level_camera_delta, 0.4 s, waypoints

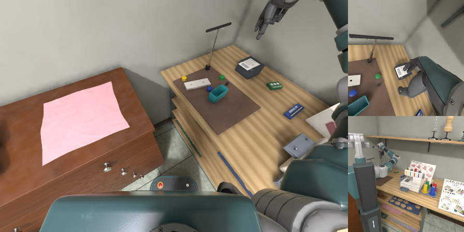R 351 232 545, 0 100 1, 35 -1 94, 50, tips 15 14 124, 24 79 126, 7 79 126, -10 40 66, -22 39 59. Base. Head 0 59. Camera 543, 0 86 52, 100 0 0

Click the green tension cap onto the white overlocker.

R471649548500499500501t500500500i500499500m500500500r500500500l500500499 B500500500
